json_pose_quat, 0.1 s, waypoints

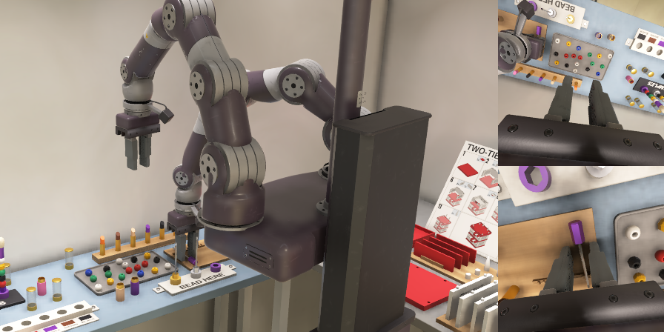R 452 -53 23, 0 0 -100, 14 99 0, 26. L 455 106 312, -1 -1 -100, 2 100 -1, 26. Base. Camera -883 1168 902, 64 -69 -33, -72 -69 5
{"right": {"position": [0.452, -0.053, 0.023], "rotation": [0.000, -0.071, -0.997, 0.000], "gripper": 0.026}, "left": {"position": [0.455, 0.106, 0.312], "rotation": [0.004, -0.013, -1.000, 0.004], "gripper": 0.026}, "base": [0.000, 0.000, 0.000]}

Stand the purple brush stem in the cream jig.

{"right": {"position": [0.452, -0.054, 0.024], "rotation": [0.000, -0.075, -0.997, 0.000], "gripper": 0.000}, "left": {"rotation": [0.002, -0.015, -1.000, 0.004]}}
